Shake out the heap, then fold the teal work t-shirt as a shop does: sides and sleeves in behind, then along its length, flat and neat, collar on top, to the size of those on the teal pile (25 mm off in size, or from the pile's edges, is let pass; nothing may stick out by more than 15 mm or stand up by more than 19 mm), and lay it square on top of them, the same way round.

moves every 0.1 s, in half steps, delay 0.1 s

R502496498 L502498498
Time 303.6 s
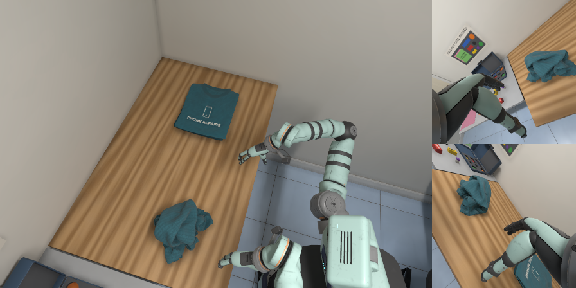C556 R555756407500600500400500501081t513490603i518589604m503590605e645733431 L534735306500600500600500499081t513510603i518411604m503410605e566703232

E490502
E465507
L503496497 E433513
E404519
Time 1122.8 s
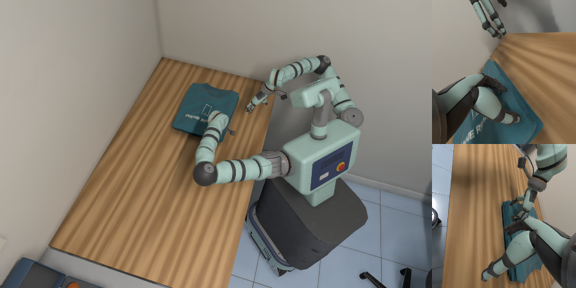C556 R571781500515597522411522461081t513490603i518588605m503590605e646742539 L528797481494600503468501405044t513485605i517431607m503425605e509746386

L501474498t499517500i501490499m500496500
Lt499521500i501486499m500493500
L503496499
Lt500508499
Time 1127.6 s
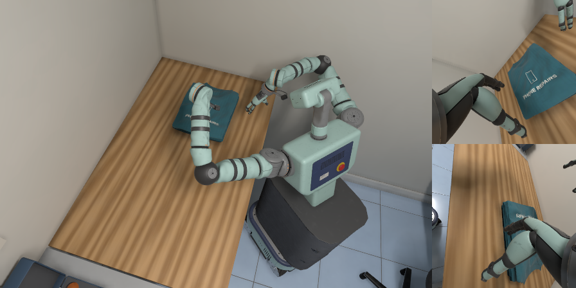C556 R571781499514597522411522461081t513490603i518588605m503590605e646742539 L496748471479598501496500400081t512510603i518412605m503410605e510742385

hold
hold
hold
hold
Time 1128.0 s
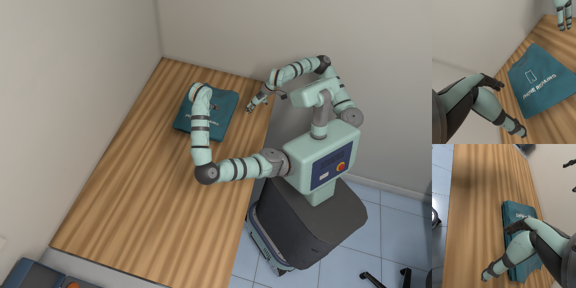C556 R571781500515597522411522461081t513490603i518588605m503590605e646742539 L496748471479598501496500400081t512510603i518412605m503410605e510742385

hold
hold
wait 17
L511512504500502500500t500498501i500501500m500502500
L518526509501506498500t500495502i500503501m500503500
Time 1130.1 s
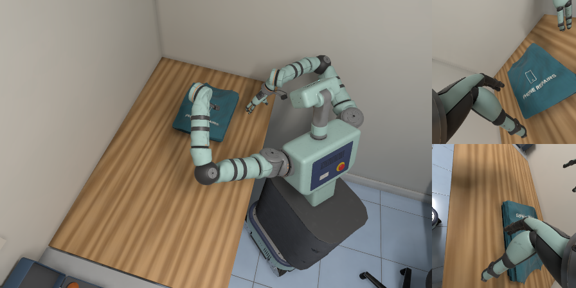C556 R571781500515597522411522461081t513490603i518588605m503590605e646742539 L496748471479598501496500400081t512510603i518412605m503410605e510742386

L521530508499506497500t500493502i500501500m501500500
L523530509499506497500t500489503i500503501m500501501
L522530511500506496500t500497500i500502500m500505500
L520528510500506496500t500498499i500501499m500504499
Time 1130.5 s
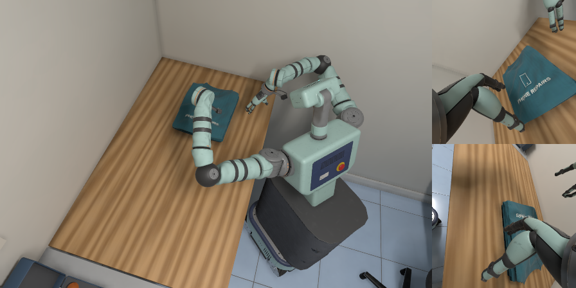C556 R571781500515597522411522461081t513490603i518588605m503590605e646742539 L501757474482598502490500400073t513501606i518418606m503413606e511742383

L520528510499506497500t500500499i500499499m500503500
L522530511499506497500t500498499i500500498m500505500
L522530511500506496500t500497500i500502498m500505500
L522530511499506497500t500496500i500505499m500505500
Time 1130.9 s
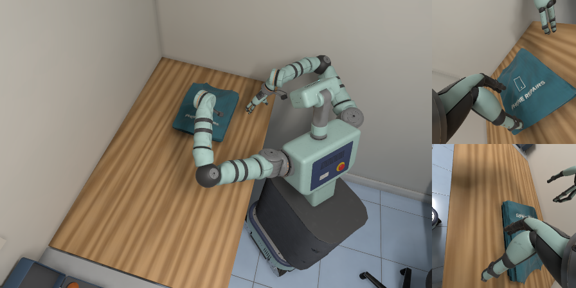C556 R571781500515597522411522461081t513490603i518588605m503590605e646742539 L505764476485599502486500401067t513500604i518422606m503420605e511742383

L522530511499506497500t500496500i500501499m500505500
L522528511502506497500t500495500i500504500m500505500
L522528511502506497500t500496500m500505500
L520530510499506497500t500495500i500505500m500505500
